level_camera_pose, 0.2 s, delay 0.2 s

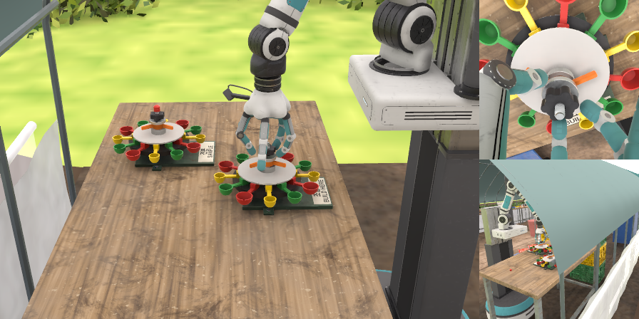R 59 596 1218, 0 100 0, 98 0 18, 49, tips 0 -32 146, 113 -37 129, 19 26 147, -19 26 147, -112 -37 130. Base. Camera 722, 0 46 89, 100 1 0
R515649554500600500598500518049t500500500i500500500m500500500r500500500l500500500 B500500500

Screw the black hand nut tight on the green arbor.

R515649554499600500598501522043t500503500m497496499r503496499
